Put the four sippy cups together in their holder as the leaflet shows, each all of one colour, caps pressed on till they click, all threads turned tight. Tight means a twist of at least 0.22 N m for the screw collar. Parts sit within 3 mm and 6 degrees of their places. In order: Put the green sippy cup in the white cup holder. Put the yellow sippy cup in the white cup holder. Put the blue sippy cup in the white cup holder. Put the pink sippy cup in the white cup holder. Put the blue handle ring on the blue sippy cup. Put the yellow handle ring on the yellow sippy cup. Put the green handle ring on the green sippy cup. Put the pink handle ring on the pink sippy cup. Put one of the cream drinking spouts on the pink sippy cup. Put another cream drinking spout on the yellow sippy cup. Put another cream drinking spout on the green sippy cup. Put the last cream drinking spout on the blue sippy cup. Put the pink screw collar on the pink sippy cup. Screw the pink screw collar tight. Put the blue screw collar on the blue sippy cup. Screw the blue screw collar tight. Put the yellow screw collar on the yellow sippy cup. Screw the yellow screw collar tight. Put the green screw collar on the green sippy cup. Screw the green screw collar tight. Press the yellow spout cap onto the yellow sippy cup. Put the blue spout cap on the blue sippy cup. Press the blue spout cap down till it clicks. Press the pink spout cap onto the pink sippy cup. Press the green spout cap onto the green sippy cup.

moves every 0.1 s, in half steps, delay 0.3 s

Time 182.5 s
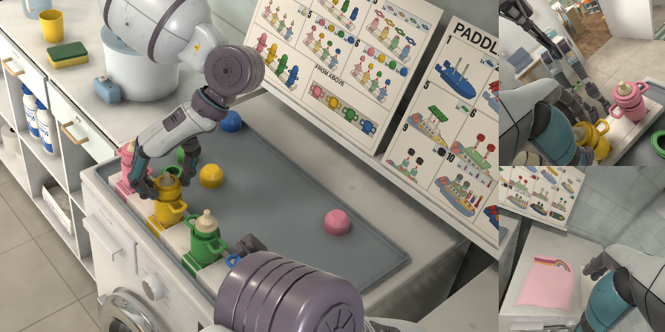C542 R537654331500600500597500525119t521486652i530630654m506630654e436622238 L473701460501600499595499532040t522473653i534412654m509411654e409610515

L498504499504610501500
L498504499506612499500
L498504499504612498500e491464503
L497504501503612499500
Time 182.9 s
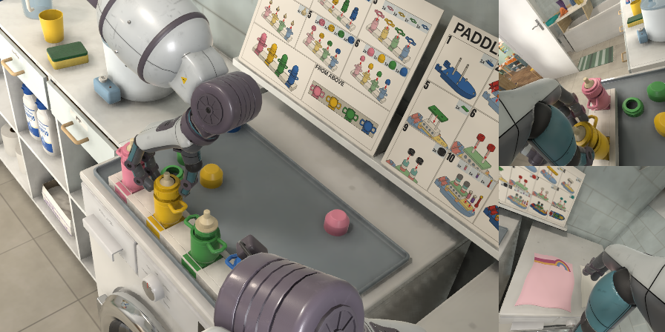C542 R537654331500600500597500526119t521486652i530630654m506630654e436622238 L473701460500600499585499447040t522473653i534412654m509411654e416604507

L497504501503612499500
L499504502503612499500e455462535
L499504502501610498500
L497504501501610498500e423490567
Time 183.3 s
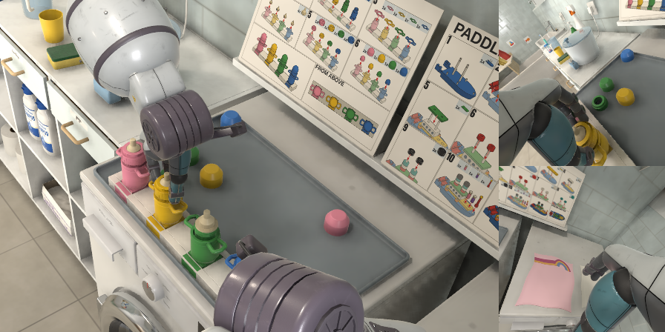C542 R537654330500600500597500526119t521486652i530630654m506630654e436622238 L473701460500600500533500405040t522473653i534412654m509411654e414599509

L497504501501612498500e407516580
L499502502499612497500
L498502503499612497500
L499502502499608497500t503475494
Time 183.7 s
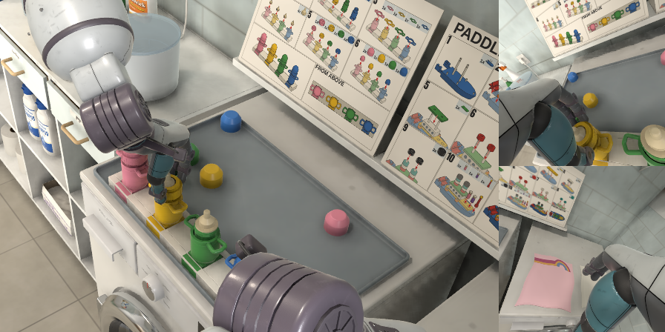C542 R537654330500600500597500526119t521486652i530630654m506630654e436622238 L473701459499600501457500410040t522473653i534412654m509411654e403593517

L499502502499590497500e412516550
L500502500497568498500e431532539
L501502498497538498500t493475494i498515497m500509497
L501502498497516498500
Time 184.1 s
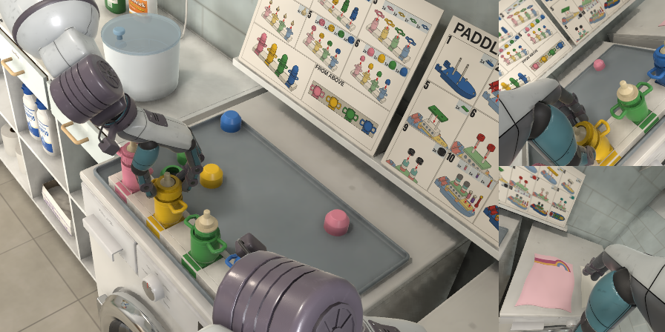C542 R537653331500600500597500526119t521486652i530630654m506630654e436622238 L473702460499600502406500465040t525473653i534412654m509412654e384595531

Lt488476493
hold
Lt491482496i500511498m501507498e496508502
Lt497494499i500504499m500502499e491514506
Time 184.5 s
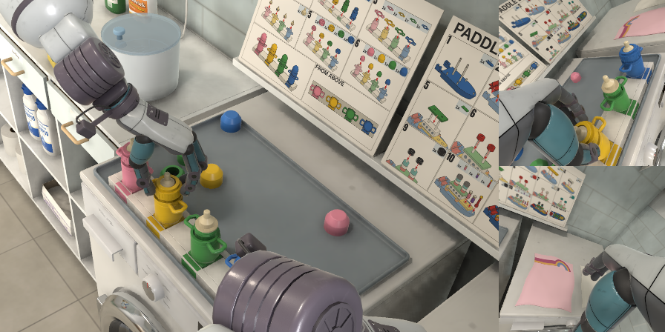C542 R537653331500600500597500526119t521486652i530630654m506630654e436622238 L473702460500600501400500494039t532472653i533411655m508413654e375599536

L499500497t501500500i500499500m500499500
Lt500501500e495510504
L500500500500504500500i500499500
L500500500t499501500i500499500m500499500
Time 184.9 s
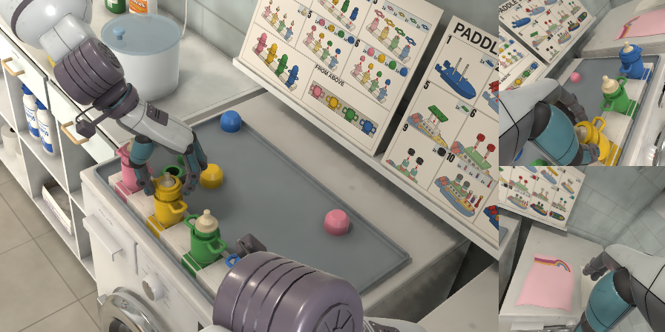C542 R537653331500600500597500526119t521486652i530630654m506630654e436622238 L473702460500600500400500494040t532472653i533411655m508413654e374600536

L502494501500500500500t499503500i500497500m500497500
L500478500500486500500t496507500i500494500m501492500e499510502
L499458504500468500500t493510500i500491500m501489500e504504498
L497456522500442500500t492509500e511494495
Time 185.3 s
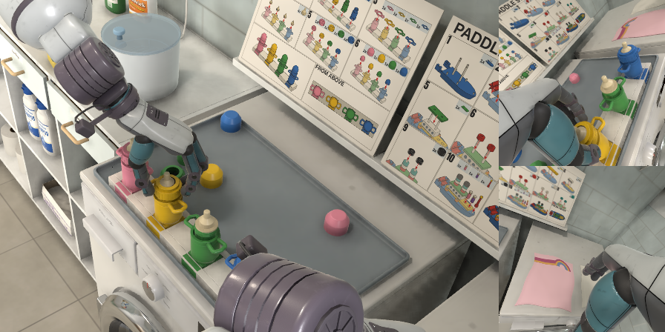C542 R537654330500600500597500525119t521486652i530630654m506630654e436622238 L473701460500600500400500495044t532474653i533409655m507411654e374601537

L498466547500420500500t494505500e521486490
L498490573500408500500t496502500e528498487
L499508593500408500500e523508491
L500522595500406500500e528514490
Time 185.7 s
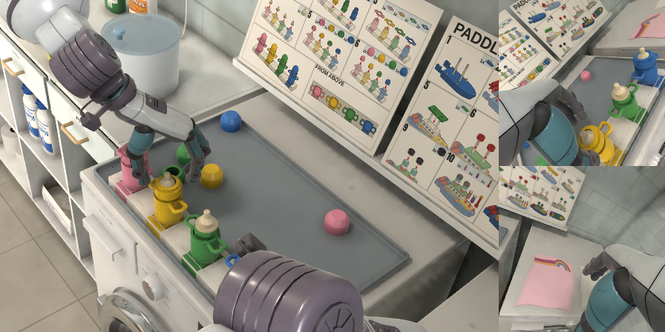C542 R537653331500600500597500526119t521486652i530630654m506630654e436621238 L473695462500600500403500474062t526484653i533401655m508400654e374601537

L498534590502404501500e543518483
L498548573503404502500e557526475
L500556555503404502500e568528466
L501568534502404501500e579530456
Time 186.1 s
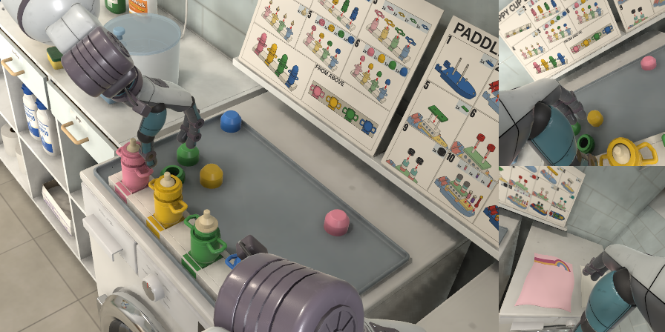C542 R537654331500600500597500526119t521486652i530630654m506630654e436622238 L472695478501600499438499421066t522486653i533400655m508399654e378602535

L503576521502408501500e577540455
L501570510501424503500
L501552503501444503500
L500528500502470501500
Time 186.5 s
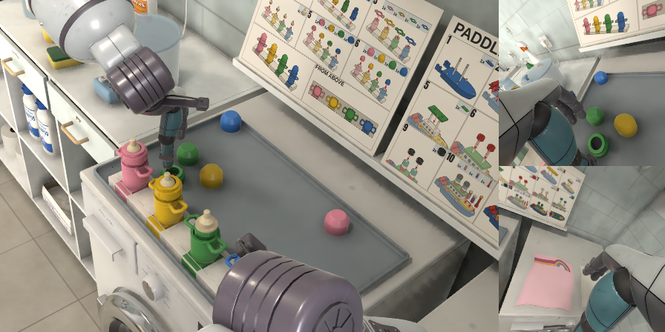C542 R537653331500600500597500525119t521486652i530630654m506630654e436621238 L472706490501600499501499400066t522486653i533399655m508399654e389608530

hold
hold
hold
L500522500t499497500i501502500m501501500
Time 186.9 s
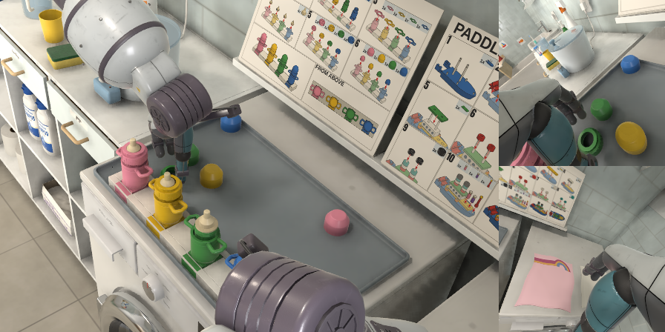C542 R537654331500600500597500525119t521486652i530630654m506630654e436622238 L472717491500600500541500409066t522486653i533399655m508399654e398616524

L500540500t499494500i501505500m501505500
L500540500t500491500i500508500m500508500
L502520501t500489500i500510500m500510500
L500506500t500489500i500511500m500510500
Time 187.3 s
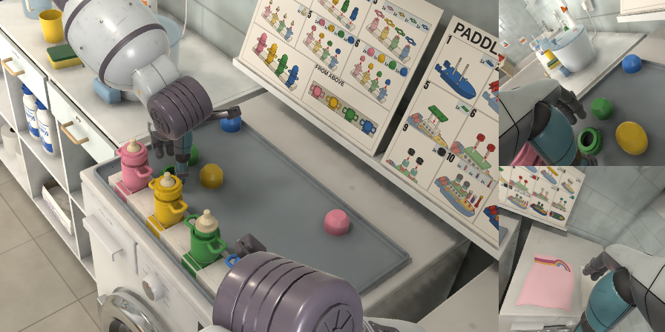C542 R537653330500600500597500526119t521486652i530630654m506630654e436622238 L472718491500600500541500409065t522485653i533400655m509399654e399617524

Lt500492500i500505500m500504500
Lt500502500i500501500m500499500
L500496500500496500500t500495499i499503499m500502499
L500474500500482500500t501488497i499507498m500506498
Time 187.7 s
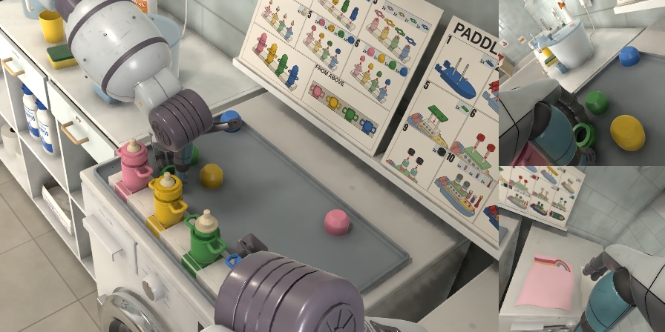C542 R537654331500600500597500526119t521486652i530630654m506630654e436622238 L472723491500600500541500409043t521474653i534411655m509410654e400619523

L500448500500466500500t501483496i499508498m499508498
L500424500500446500500e510460492
L498414499498430499500t501483497i499510498m500508498e517440485
L504406493497420501500e521428478
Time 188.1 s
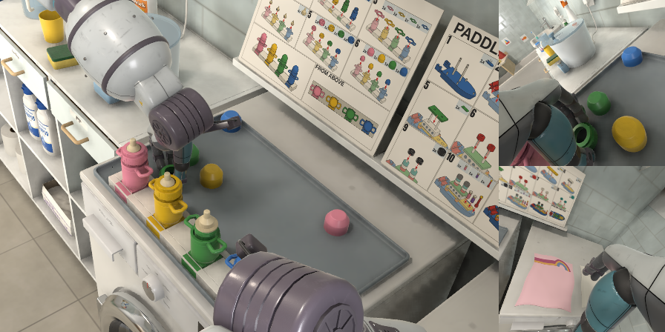C542 R537654331500600500597500526119t521486652i530630654m506630654e436622238 L472722491500600501546500411042t521474653i534412655m509410654e400619523

L507408483499414502500e520438477
L514416464498408503500e527444470
L520426444497404501500e525462473
L527442422497406501500e526482474
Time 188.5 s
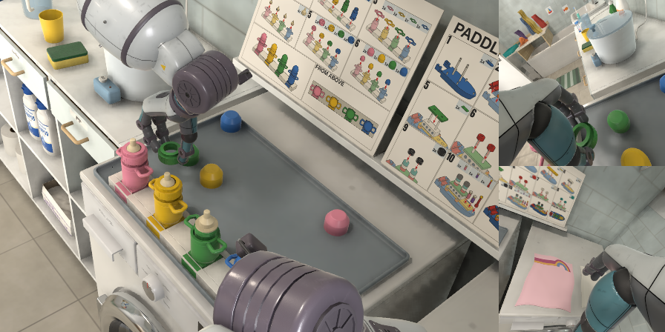C542 R537653331500600500597500526119t521486652i530630654m506630654e436622238 L472705491502600501580499440041t521473653i534412654m509411654e402609521

L533458407496412502500
L535472399496418502500
L538478395496420499500
L537482393496422499500
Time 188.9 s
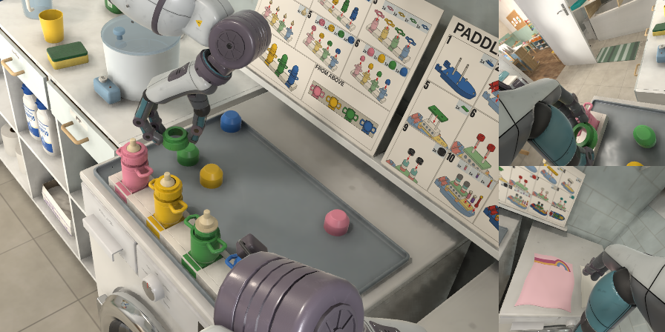C542 R537654331500600500597500526119t521486652i530630654m506630654e436622238 L476690481501600502600498501041t521473653i534412654m509411654e406600516

L536482394496422499500
L536484394497418498500
L534496400497414498500
L527524422495410497500
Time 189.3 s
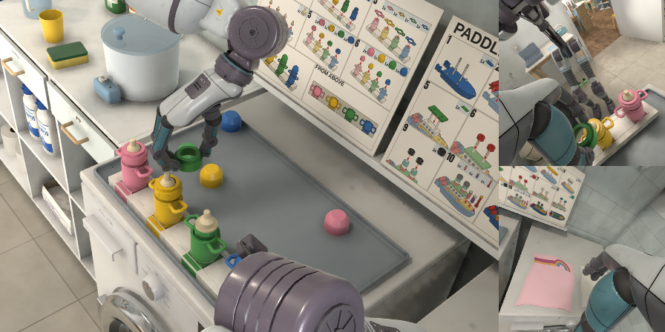C542 R537654331500600500597500526119t521486652i530630654m506630654e436622238 L483685460500600502584499554041t521473653i534412654m509411654e411602512

L519550450495410497500
L508562477495426497500t503483496
L503554492495448497500
L500536500495474497500
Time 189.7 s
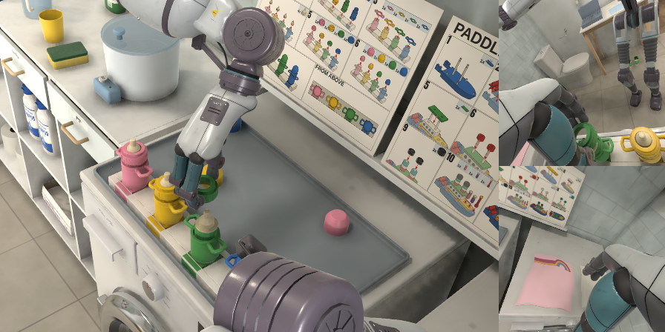C542 R537654330500600500597500526119t521486652i530630654m506630654e436622238 L490685440499600503540498592041t521473653i534412654m509411654e411602512

L500514500497490498500
hold
hold
L501510498
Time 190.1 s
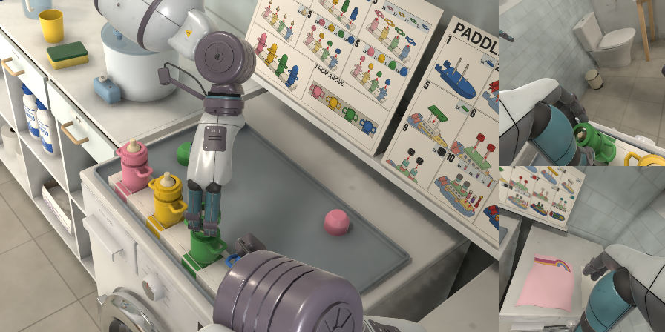C542 R537654331500600500597500526119t521486652i530630654m506630654e436622238 L491696437499600501502499600041t522473653i534412654m509411654e405604518

L501518498502500501500
L501522498
L501520498502504501500
L500514500500528500500
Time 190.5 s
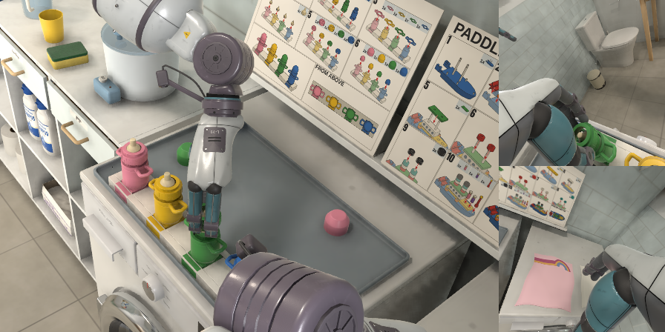C542 R537654330500600500597500526119t521486652i530630654m506630654e436622238 L491696437500600501501499600041t522473653i534412654m509411654e405605518

L500512500502556501500
L502512501502586501500e563524441
L503512499502606501500t500484497e575516422
L502510497502618504500
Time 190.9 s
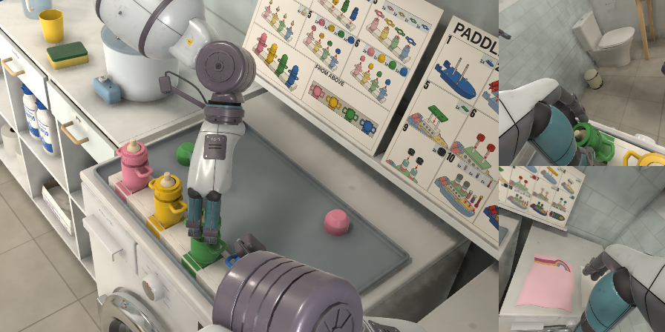C542 R537653331500600500597500526119t521486652i530630654m506630654e436622238 L491699437500600502508498600041t522473652i534412654m509411654e407607516

L499508497505620503500
L498506499506620502500
L500506500504618501500
L501506498506618502500e541480431
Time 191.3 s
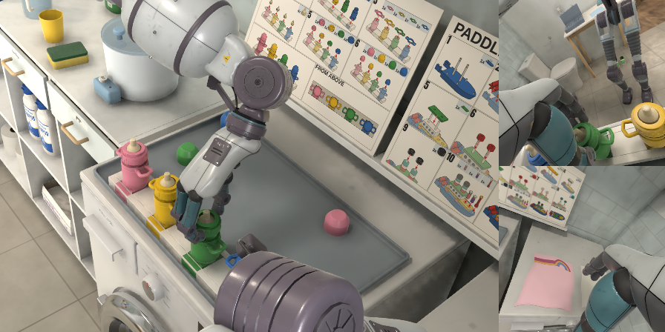C542 R537654331500600500597500525119t521486652i530630654m506630654e436622238 L491700437501600501569499573041t523474653i534412654m509412653e420610503

L501508498506618502500
L501506498506620499500t499483497i499508499m500506499
L500508500504620501500e508462477
L499506497506620499500e500454488
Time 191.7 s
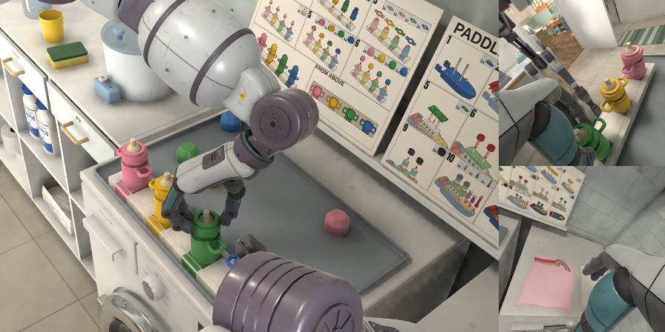C542 R537654331500600500597500526119t521486652i530630654m506630654e436622238 L491700437502600500600498498041t523474653i534413654m509412653e430609489

L499508497506618499500
L498508499503618499500
L500506500503618499500e472452532
L500508500501620498500
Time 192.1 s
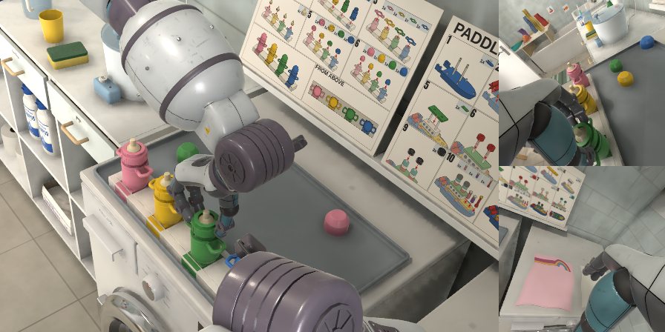C542 R537653331500600500597500526119t521486652i530630654m506630654e436622238 L491700437502600500566499425041t522473653i534412655m509411654e432602484

L498506499500620500500
L498506499500620500500e443468568
L500506500501618498500
L498506499500618500500
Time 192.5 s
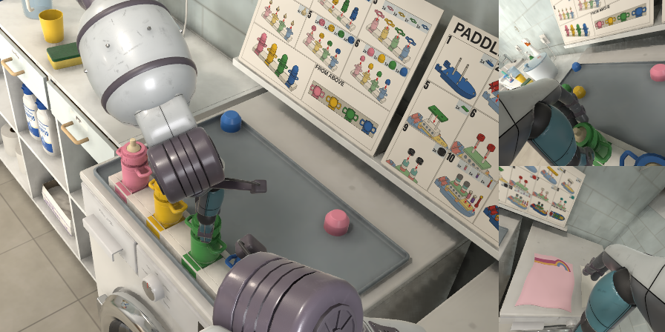C542 R537653330500600500597500526119t521486652i530630654m506630654e436622238 L491700437501600500490500401041t521473653i534412655m509411654e427592490

L497506501500618500500e423490581
L499506502498618499500
L499506502498614499500e435482555
L499508502497602501500
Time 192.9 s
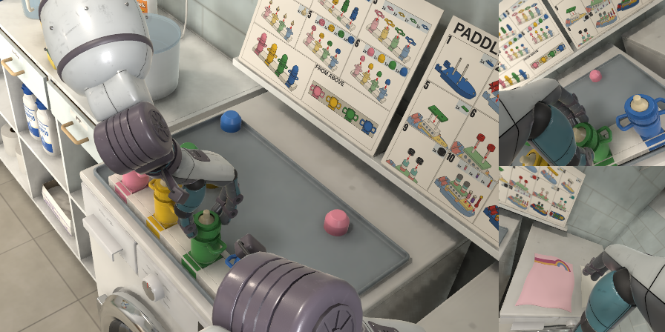C542 R537653331500600500597500526119t521486652i530630654m506630654e436622238 L491700437499600500420500440041t520473653i534412655m509411654e414587504

L500508500497588501500e484450492
L500506500497556501500t503483497i498509498m499508498e498456482
L502506501497524501500
L500506500
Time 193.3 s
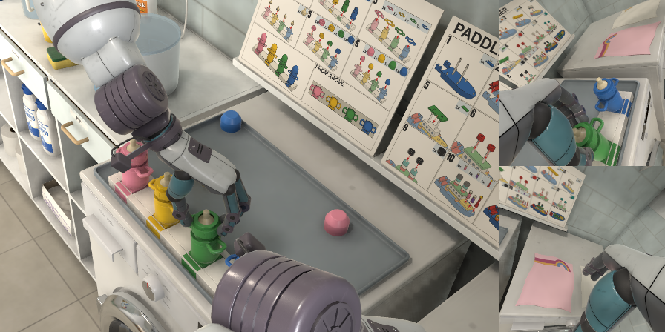C542 R537653331500600500597500526119t521486652i530630654m506630654e436622238 L491700437499600501401499514041t520473653i534412655m509411654e403581513

hold
Lt502486498i500507499m500506499
L502504501t501495500i500503500m500502500e497510508
Lt500501500i499500500m500499500e497520512
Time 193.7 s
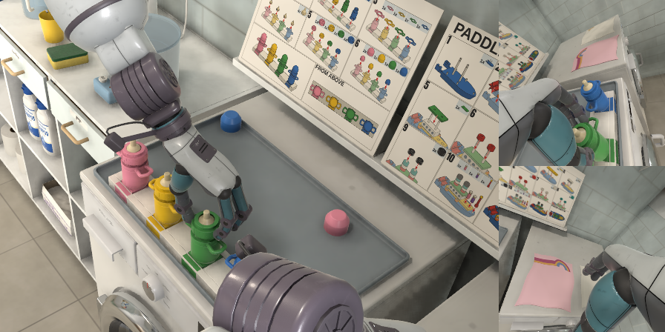C542 R537654330500600500597500525119t521486652i530630654m506630654e436622238 L491700437499600500408499538041t521474653i533413654m508411654e403575511

L500504500i499499500
L500504500m500499500
Lt500500499i500499500m500499500
L500502500500496500500t500502500i500497500m500497500
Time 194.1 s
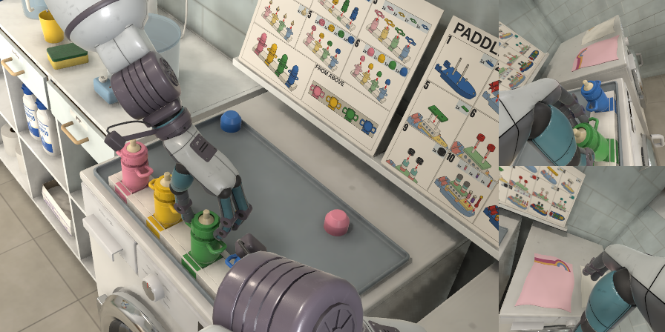C542 R537654330500600500597500526119t521486652i530630654m506630654e436622238 L491700437499600500408499538043t521475653i533412655m508411654e402576512

L499502497500476500500t500506500i501492500m500493500e491554532
Re500504500 L500502500500448500500t500506501e485602552
L499502504500426500500t501503500m501497500e496606538
L502496504501414498500i500499500
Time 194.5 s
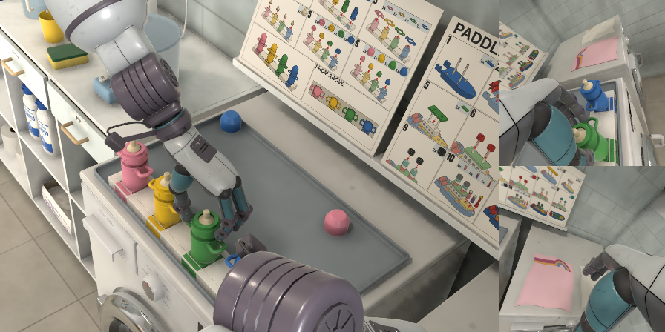C542 R537654331500600500597500526119t521486652i530630654m506630654e436622238 L491701437499600500407499537046t521476653i533410655m508409654e402578513

L501500498501406498500
L501502496503396499500
L502500497503388499500e581512424
L502500497504382501500
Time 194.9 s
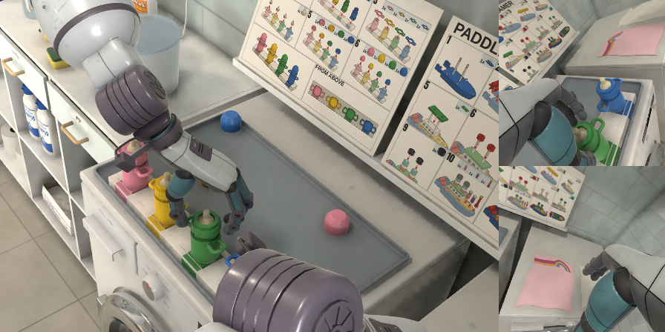C542 R537653331500600500597500526119t521486652i530630654m506630654e436622238 L491701437498600499400498493057t521481653i534403655m509403654e402595519

L501502498503382502500e585516407
L498504499503382502500e577518409
L498502499503382502500
L499496497503382502500e554504418
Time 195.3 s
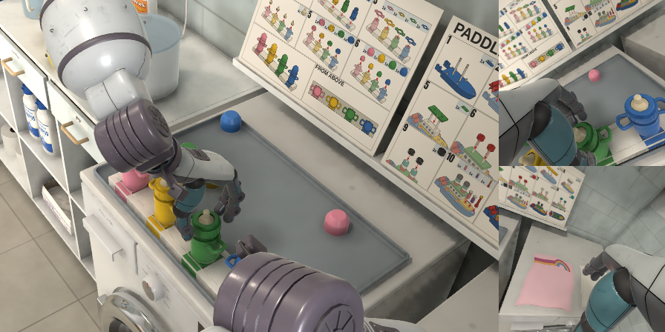C542 R537653330500600500597500525119t521486652i530630654m506630654e436622238 L491701437500600498441498419057t522481653i534403655m509403654e419600502

L499500497502382504500e547490421
L502498497502382504500e537488433
L500502500499382504500
L502498501501382503500e512534486
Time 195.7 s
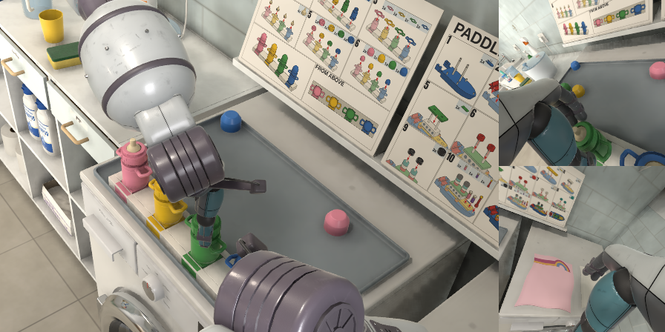C542 R537653331500600500597500526119t521486652i530630654m506630654e436622238 L491701437501600499520499402057t522481653i534403655m509403654e430601488

L501500503499382502500
L501500503499382502500
L501500503497382501500e483530537
L500500500497382501500
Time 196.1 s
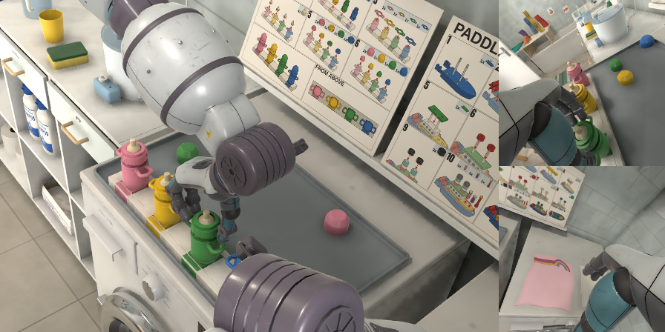C542 R537654330500600500597500525119t521486652i530630654m506630654e436622238 L491701437501600500580500440057t522481653i534403655m509403654e433605483

L500500500497380501500
L499500502496380499500
L501498503496382499500
L501498503494382498500
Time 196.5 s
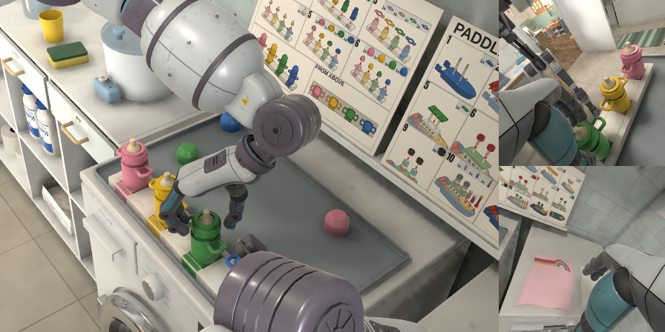C542 R537653331500600500597500526119t521486652i530630654m506630654e436622238 L491701437501600501598499518057t522481653i534403655m509403654e430610490

L499498502495386497500
L499496502495398497500
L500494500495424497500
L500498500495458497500
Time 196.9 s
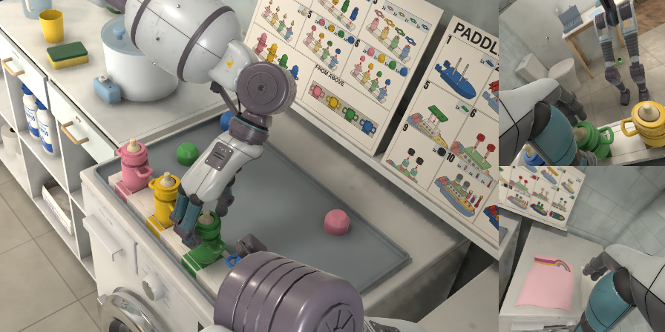C542 R537654331500600500597500526119t521486652i530630654m506630654e436622238 L491701437500600502553498585057t522481653i534403655m509403654e418612506

L501500498
hold
hold
hold
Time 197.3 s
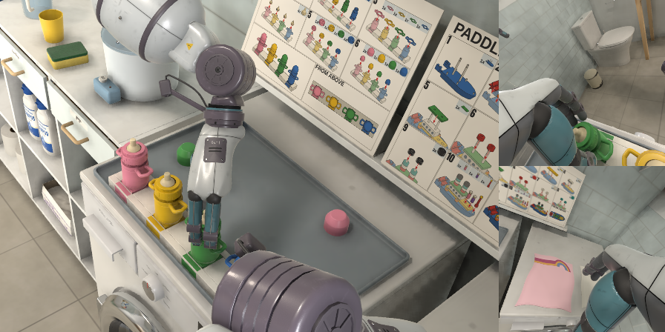C542 R537653331500600500597500526119t521486652i530630654m506630654e436622238 L491700437500600501502499600057t522481653i534403655m509403654e406609518

hold
L499498502
hold
L500498500
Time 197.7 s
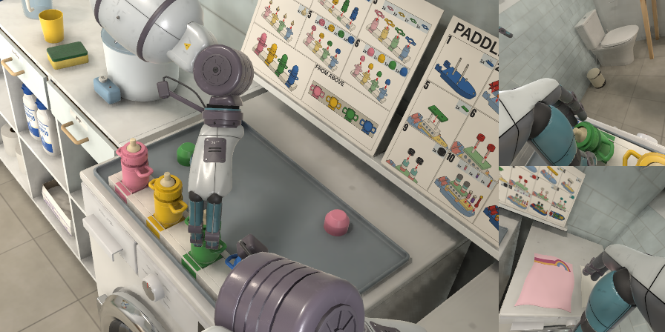C542 R537654331500600500597500526119t521486652i530630654m506630654e436622238 L491701437501600500501500600057t522481653i534403655m509403654e405609518

hold
hold
Lt500499500i500501499m500501500
L500502500t500495500i500505499m500504500
Lt500492500i500508500m500508500
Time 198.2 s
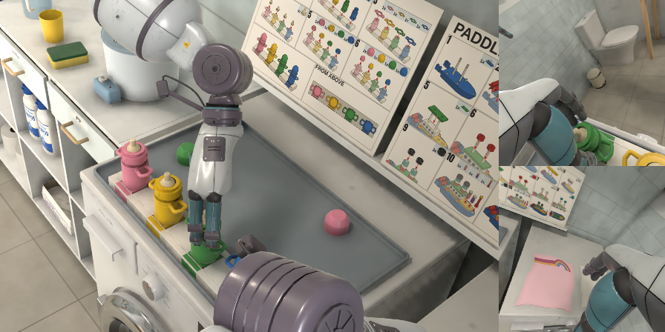C542 R537654331500600500597500526119t521486652i530630654m506630654e436622238 L491700437501600500501500600057t522481653i534403655m509403654e405609518

L500502500500504500500t500490500i500510500m500510500
L500500500502526501500t500490500i500511500m500511500
L500502500502552501500t500498500i499500500m500500499
L501502498502580501500t501487498i499503499m499503498
L501504498502600501500t502477495i499507498m499507497
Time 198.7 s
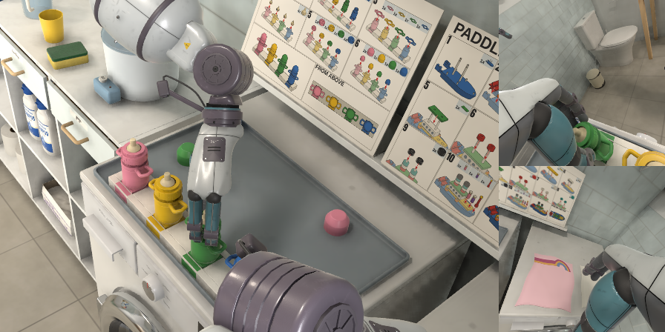C542 R537653331500600500597500526119t521486652i530630654m506630654e436622238 L491700437501600501507499600043t522475653i534412655m509412655e406610517

L502504497503610502500t501476494i499510498m499510497e579508413
L501502496503612502500t501475494i499514497m500514496
L499502497505612503500
L499502497506612502500
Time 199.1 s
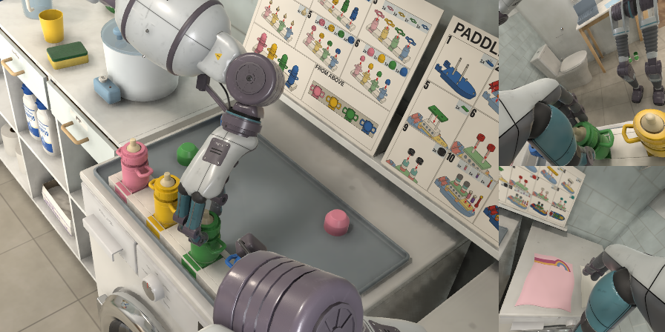C542 R537654331500600500597500525119t521486652i530630654m506630654e436622238 L491701437502600499558500581041t522473653i534411654m509411654e415614509

L499502497506612502500e546482427
L499502497504610501500
L499502497504610501500e525462452
L499504497504612501500e517436456
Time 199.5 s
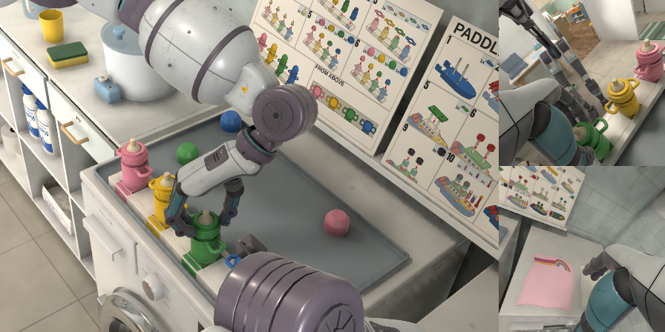C542 R537654331500600500597500526119t521486652i530630654m506630654e436622238 L491701437501600499600499507040t522473653i534412654m509412654e429613490

L498502499504612501500
L498502499504612501500e499444487
L498504499504612501500
L498502499503612499500
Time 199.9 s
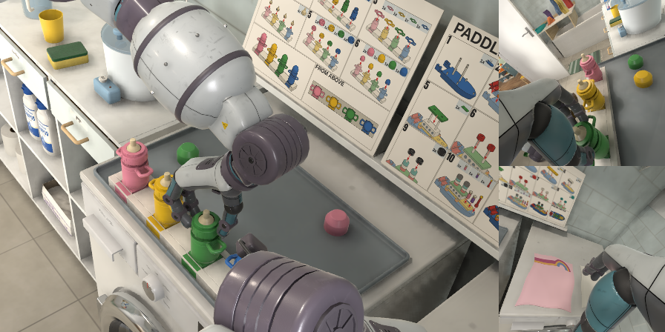C542 R537654331500600500597500526119t521486652i530630654m506630654e436622238 L491701437500600499582499443040t522473653i534412654m509412654e433606484

L498502499503612499500e472468539
L500504500501612498500
L498502499501612498500
L499502502501610498500
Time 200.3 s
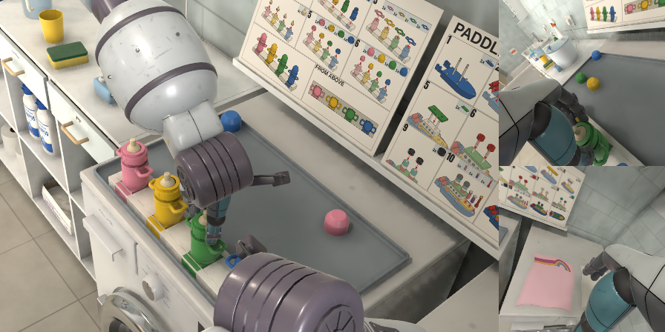C542 R537654330500600500597500526119t521486652i530630654m506630654e436622238 L491701437500600500519500402040t522473653i534412654m509412654e431596484

L499504502501610498500e439470570
L499504502500612500500
L497502501500612500500e427484579
L499504502498612499500e423486576
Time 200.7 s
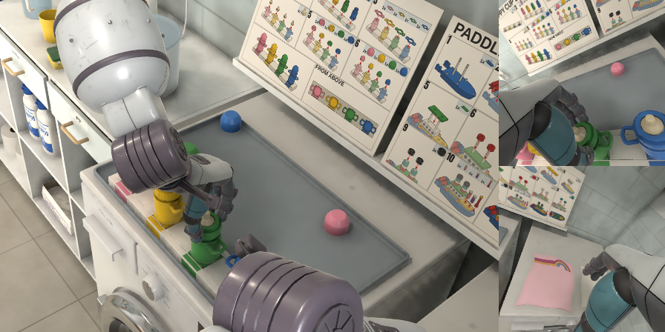C542 R537653330500600500597500526119t521486652i530630654m506630654e436622238 L491701437500600501445500417040t522473653i534412654m509412654e422590495

L499502502498612499500
L500502500498608499500
L497508501498590499500e462494532
L500500500497566498500e474502526
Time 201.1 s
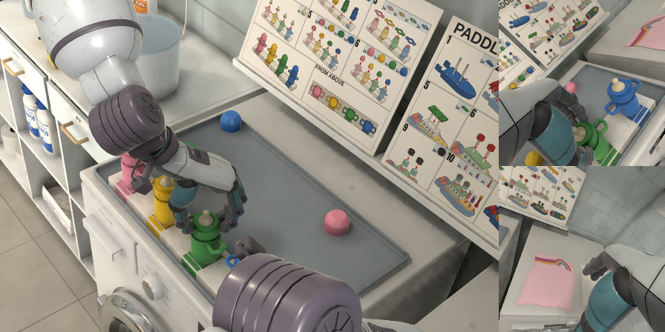C542 R537654331500600500597500526119t521486652i530630654m506630654e436623238 L491701437499600502402499480040t521473653i534412654m509412654e409586509

L503502499497536498500
L501502498496516499500t498474493m500511496
hold
L499502497498502499500t495474493m500510497
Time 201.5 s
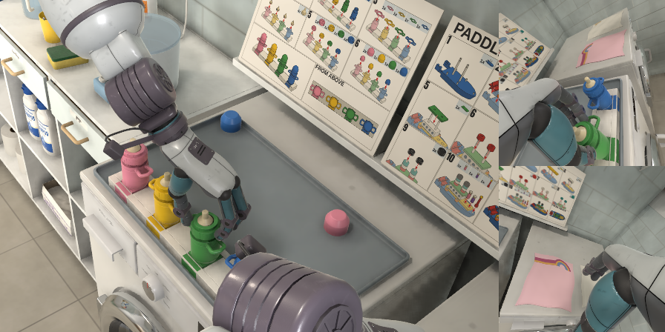C542 R537654331500600500597500526119t521486652i530630654m506630654e436622238 L491702437500600502406499535040t525473653i534412654m509413654e401582515

hold
hold
L499500497t495481496i499510498m500508498e497512508
Lt498493499i500504499m500503499e495516511
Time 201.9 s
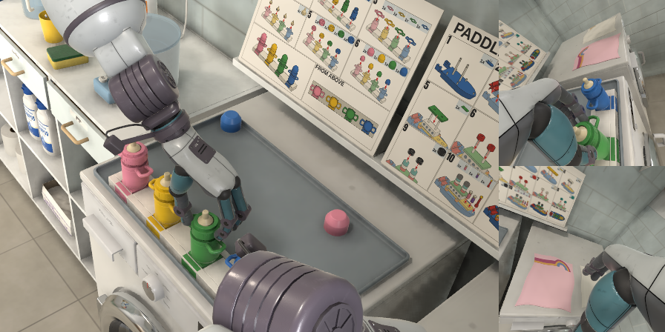C542 R537654331500600500597500526119t521486652i530630654m506630654e436622238 L491702437500600501407500537040t526473653i533411654m508413654e401582516

L499500497t500501500i500499500m500500499
Lm500499500
Li500499500
L501496498t499500500i500499500m500499500e495504504
